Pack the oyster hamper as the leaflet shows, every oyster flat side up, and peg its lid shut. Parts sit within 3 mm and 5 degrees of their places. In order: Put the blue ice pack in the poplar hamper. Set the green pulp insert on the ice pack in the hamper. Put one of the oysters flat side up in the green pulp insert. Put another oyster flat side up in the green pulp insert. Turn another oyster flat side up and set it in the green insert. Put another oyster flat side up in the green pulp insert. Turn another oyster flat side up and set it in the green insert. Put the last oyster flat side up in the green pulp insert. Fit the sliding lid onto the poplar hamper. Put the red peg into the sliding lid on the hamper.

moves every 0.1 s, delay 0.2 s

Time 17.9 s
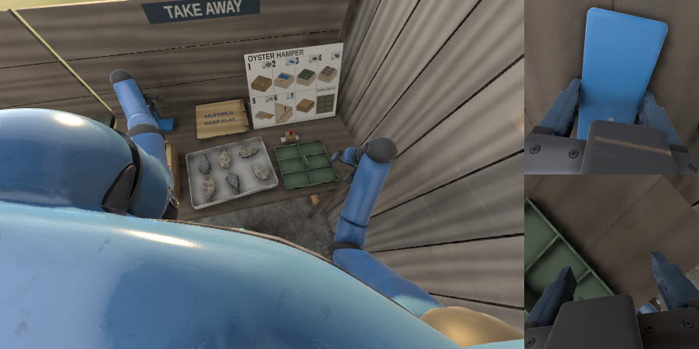C562 R585654342505593537593509464094e564646258 L373663403500600500500500600070e414605335

L500500500500500500500
hold
hold
L500494500
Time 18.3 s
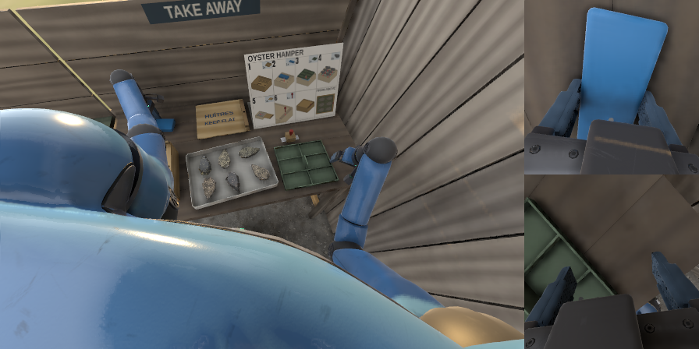C562 R585654342505593537593509464094e564646258 L373663403500600500500500600070e414605335

L499489499
L498484497
L498481495
L498484494
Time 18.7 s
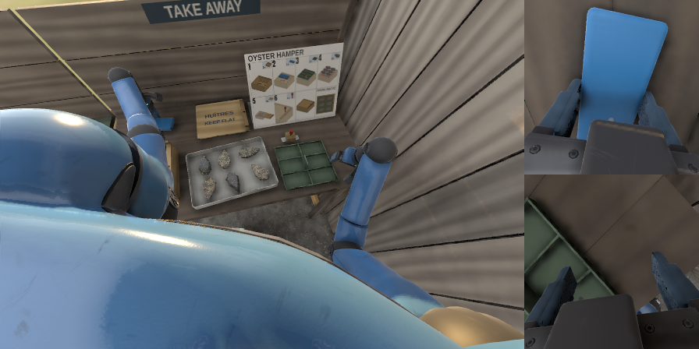C563 R585654342505593537593509464094e564646257 L373661403500600500500500600070e414605335

L498490493
hold
hold
L500499500
